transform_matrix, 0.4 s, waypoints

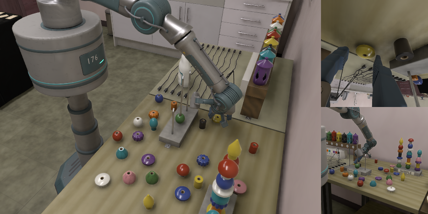R 659 146 33, -27 51 -82, -92 -39 6, 64. Base. Camera 829 -688 731, -36 69 -62, 89 46 0
matrix: 0.285 -0.920 -0.270 0.659 -0.771 -0.388 0.506 0.146 -0.570 0.064 -0.819 0.033; gripper: 0.064
base: 0.000 0.000 0.000

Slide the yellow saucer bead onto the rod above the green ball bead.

matrix: 0.285 -0.921 -0.267 0.658 -0.770 -0.386 0.508 0.155 -0.570 0.061 -0.819 0.021
